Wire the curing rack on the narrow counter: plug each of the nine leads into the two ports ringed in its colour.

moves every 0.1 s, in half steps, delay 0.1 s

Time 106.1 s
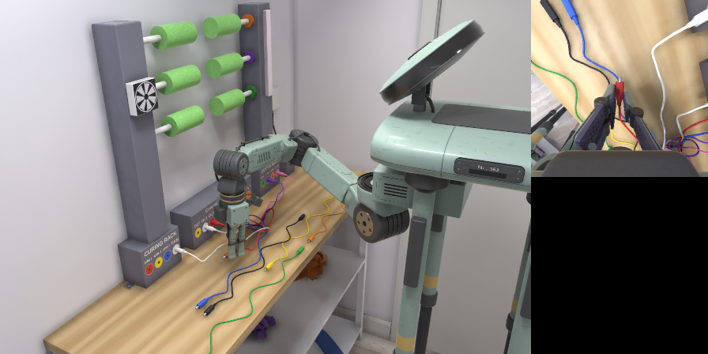C523 R474667524497600500451499587011e524626600

R451486470502538507500
R447496469502538507500
R447500466500538508500
R448502467500538508500
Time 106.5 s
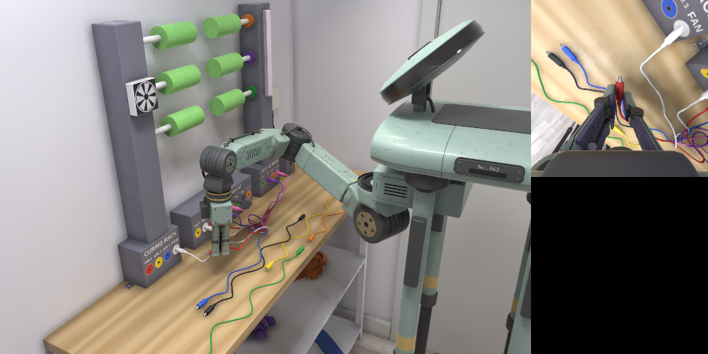C523 R464664518494600502475496597011e518618592

R448502467500538508500e471476458
R447500469502538507500e468482456
R447498469502538507500e459506459
R447500469500538508500e455516457
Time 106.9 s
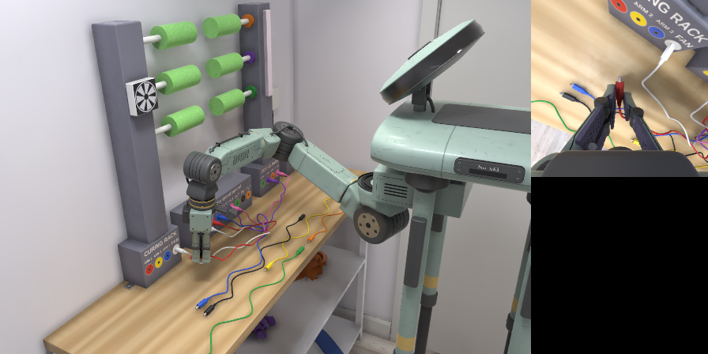C523 R453664511490599506502495600011e511614583

R448502467500538508500
R448502470502536507500
R446510476502536507500
R442520486502536507500
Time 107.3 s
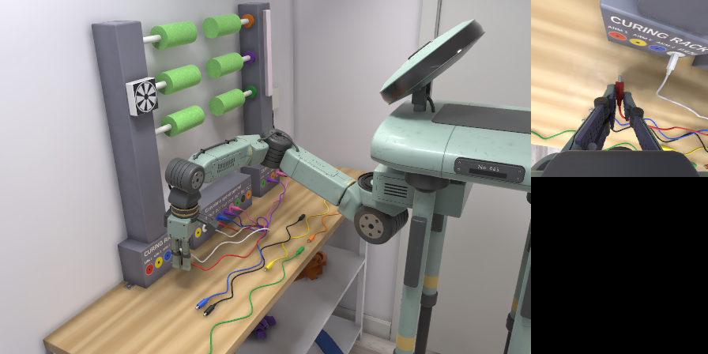C523 R442664505487599510529495596011e502616574

R443532499500530506500
R449536510500522506500
R464532512
R479520510
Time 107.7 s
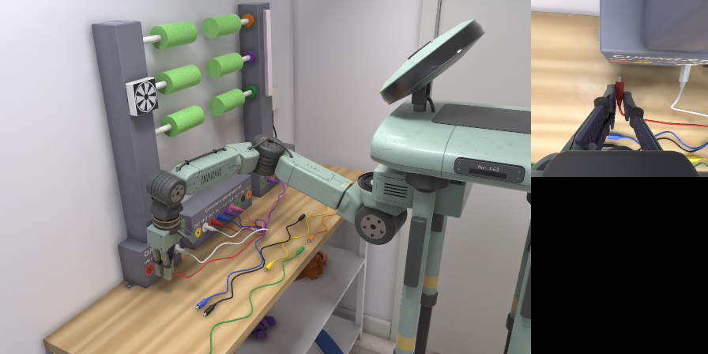C523 R431671505486598513547495588011e497618567

R493508504e501498501
R497502503
hold
hold
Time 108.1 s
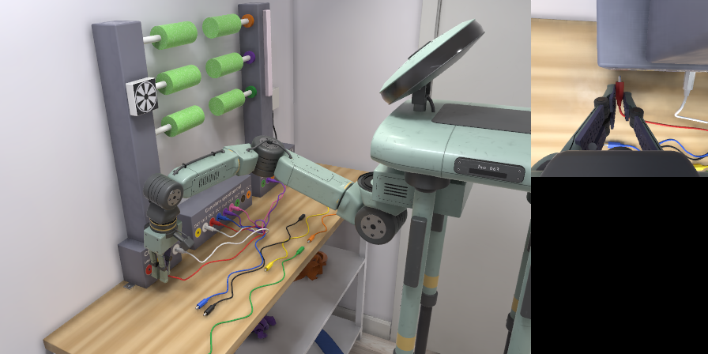C523 R429672506485598513547495588011e497619567

hold
R496500502
R493500504
R490500504
R490500504
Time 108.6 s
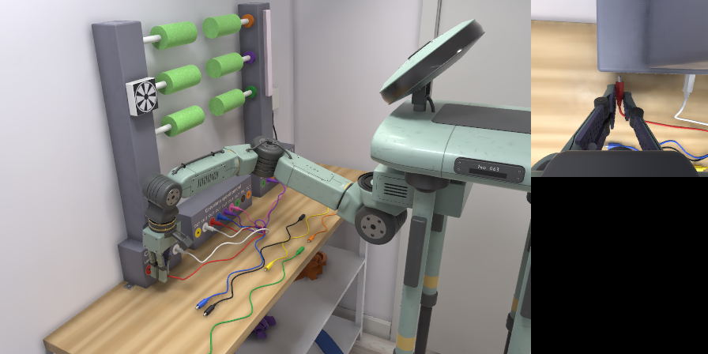C523 R428673507486598513547495588011e497619567

R490500504
R492500506501500501500
R492500506
R489500509502502504500
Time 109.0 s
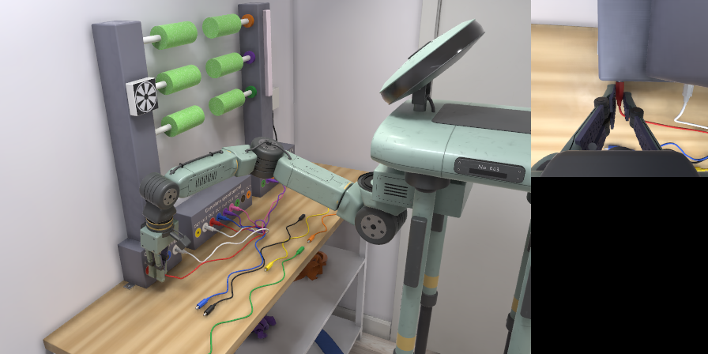C523 R427673507486598513547495588011e496620566

R486500509
R486502509
R483502509502500504500
R482502510
